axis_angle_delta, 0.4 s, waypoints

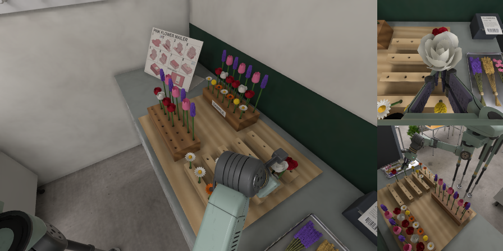R 852 -138 169, 64 1 -77, 1 -100 0, 5. Base. Camera 549 -226 645, 31 60 -74, 88 -47 -2

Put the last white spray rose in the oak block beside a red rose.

position: -1.7 7.0 2.5; gripper: 0.4
base: 0.0 0.0 0.0
